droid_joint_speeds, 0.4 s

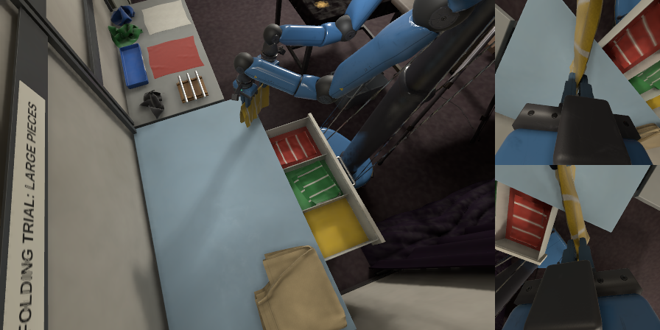R joints -27 16 87 9 -92 -39, 506 39 974, 10 23 -97, 92 -40 0, 10. L joints -6 21 81 0 -102 -107, 559 164 970, 0 0 -100, -92 39 0, 10. Torso joints 827. Base. Camera 360 827 1826, 13 -39 -91, -97 -23 -4

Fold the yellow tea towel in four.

[0.14, -0.14, 0.19, 0.09, -0.12, -0.43, 0.94, -0.14, -0.19, 0.28, -0.01, -0.08, 0.46, 0.94, 0.000, 0.000, 0.000, 0.000]
